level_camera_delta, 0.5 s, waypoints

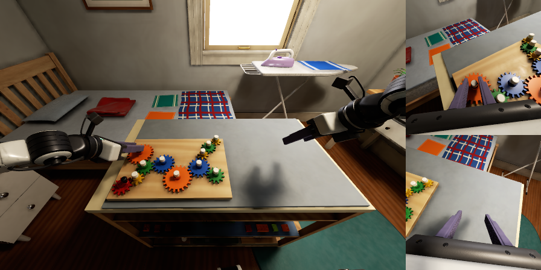R 329 333 335, -9 87 48, 98 0 20, 69. L -267 409 365, 26 72 65, 93 0 -37, 30. Base. Camera 489, 0 68 73, 100 0 0

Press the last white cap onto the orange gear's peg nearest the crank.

R500500500 L495478484500499501500
